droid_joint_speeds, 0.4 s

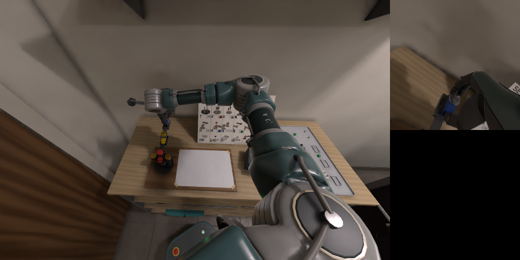R joints 86 38 -96 97 49 -85 98, 616 -139 204, 0 2 -100, 83 -55 -1, 36, tips 15 22 124, 23 73 125, 6 72 125, -10 43 56, -22 42 51. Torso joints 773. Base. Head -29 50. Camera 122 -41 690, 56 -31 -77, -49 -87 0

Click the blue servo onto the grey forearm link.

[-0.01, 0.00, 0.00, 0.00, -0.01, 0.00, 0.00, 0.78, 0.000, 0.000, 0.000, 0.000, 0.000, 0.000, 0.000, 0.000, 0.000, 0.000, 0.000, 0.000, 0.000, 0.000, 0.000, 0.000, 0.000, 0.000, 0.000, 0.00, 0.00]
